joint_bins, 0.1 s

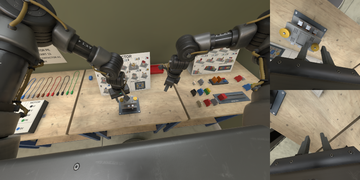R joints 107 38 -119 118 -67 3 114, 461 -269 153, 0 0 -100, 81 -59 0, 34. L joints 111 -2 -129 113 -46 6 -145, 425 45 121, 0 0 -100, -27 96 0, 40. Torso joints 823. Base. Head -7 55. Camera 122 -9 648, 57 -7 -82, -12 -99 0

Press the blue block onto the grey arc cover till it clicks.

128 128 128 128 128 128 128 78 131 130 130 130 127 130 130 94 128 128 128 128 128 128
